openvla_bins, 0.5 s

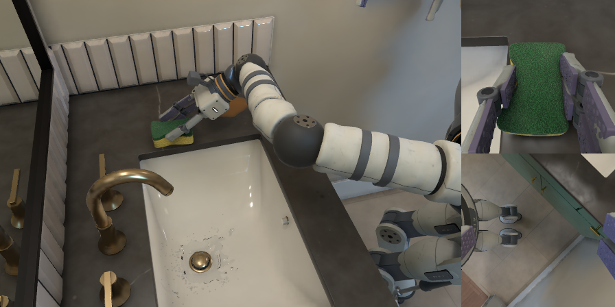R 319 -275 764, -19 90 40, -86 -35 38, 120. L -139 -64 926, -80 52 31, -22 -72 66, 45. Camera 1475, 0 -67 -74

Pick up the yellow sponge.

128 128 128 128 128 128 255 130 119 120 128 129 128 89
